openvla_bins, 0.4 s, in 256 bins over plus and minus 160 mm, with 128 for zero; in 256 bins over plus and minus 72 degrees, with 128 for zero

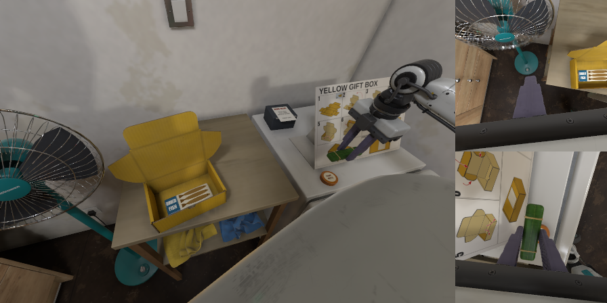R 397 2 562, -1 62 78, 26 76 -60, 33. L -380 38 204, -21 42 88, 84 -39 38, 0. Base. Head -33 46. Camera 1368, 0 -70 -72

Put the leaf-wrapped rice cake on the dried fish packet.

26 139 116 126 125 123 63 128 128 128 128 128 128 1 128 128 128 128 128
